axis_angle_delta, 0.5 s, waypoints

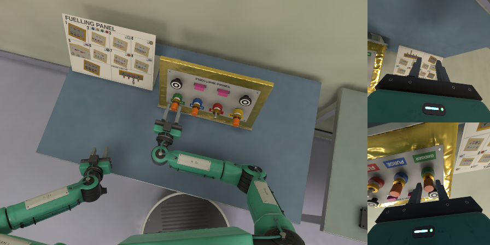R 608 7 188, 94 -33 -6, 33 94 0, 37. L 460 322 161, 77 0 -64, 0 100 1, 38. Base. Camera 238 -5 1324, 26 -2 -97, -8 -100 0

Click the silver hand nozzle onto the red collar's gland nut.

right position: -1.6 0.5 0.4; rotation: -0.08 1.00 0.00 0.6; gripper: 3.8
left position: 0.0 0.0 0.0; rotation: 0.91 -0.38 -0.16 0.1
base: 0.0 0.0 0.0
